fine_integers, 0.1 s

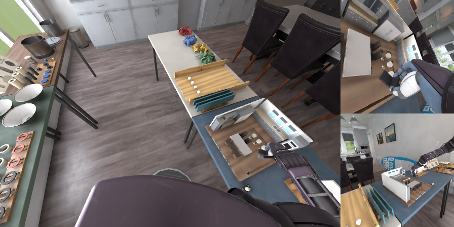R 341 -466 124, -7 -26 -96, 96 -28 0, 19, tips 13 25 104, 19 58 105, 5 54 104, -8 36 47, -18 35 43. Base. Head 10 58. Camera 117 8 732, 52 9 -85, 17 -98 0
34135,-46563,12353,23658,17757,-3186,1866,1265,2498,10374,1931,5820,10500,526,5428,10448,-815,3627,4658,-1808,3477,4263,0,0,0,1751,10115

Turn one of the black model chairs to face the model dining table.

33983,-46577,12339,24124,17544,-2446,356,1502,3770,9980,1838,4848,10254,533,5225,10355,-823,3644,4628,-1755,3399,4348,19,4,0,1731,10115
